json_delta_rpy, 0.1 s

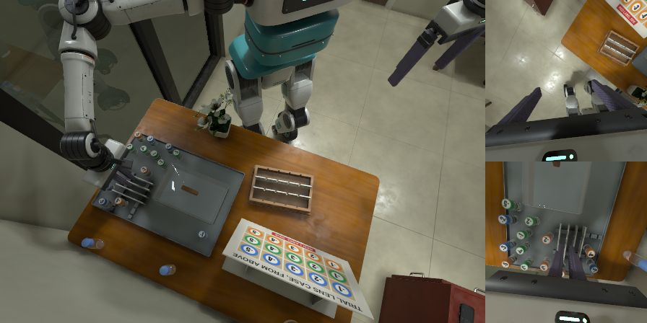R 292 -663 77, 0 0 -100, 72 -69 0, 12. L 420 133 379, 0 0 -100, 0 -100 0, 128. Base. Camera 652 -419 852, -34 15 -93, 38 93 1

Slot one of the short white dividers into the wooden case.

{"right": {"position": {"x": -0.7, "y": 0.7, "z": -8.4}, "rotation": {"roll": 0.1, "pitch": 0.1, "yaw": -0.5}}}
